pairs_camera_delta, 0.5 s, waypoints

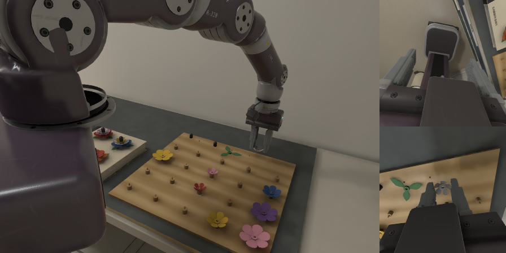R 215 60 797, -4 90 44, 87 24 -42, 30. L -479 -60 517, -4 90 44, 92 -14 36, 94. Base. Camera 469, 4 -90 -44

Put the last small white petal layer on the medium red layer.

R: position x=-87 y=-36 z=-32 rotation rx=+0.2 ry=-0.2 rz=+0.4 grip=-1 | L: position x=+0 y=+0 z=-1 rotation rx=+0.1 ry=+0.1 rz=-0.1 | base forward=+0 left=+0 turn_left=+0.0
